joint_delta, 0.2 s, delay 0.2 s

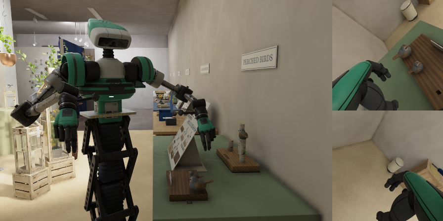R joints 9 47 -7 121 27 -87 41, 455 -323 1066, -1 -1 -100, 96 -30 0, 57, tips 15 11 125, 24 83 126, 6 83 125, -10 40 66, -21 39 59. L joints 26 60 -39 102 53 -50 -1, 498 289 979, 8 14 -99, -86 51 1, 54, tips 15 -12 124, 24 -81 125, 6 -81 125, -10 -40 66, -22 -39 59. Torso joints 417. Base. Camera 1354 -527 1309, -82 56 -13, 56 83 0

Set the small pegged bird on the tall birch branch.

R500500500501500500500501t500500500m500500500r500501499l500500499 L513359441464303474582501t500501500i500500500r500500500l500500500
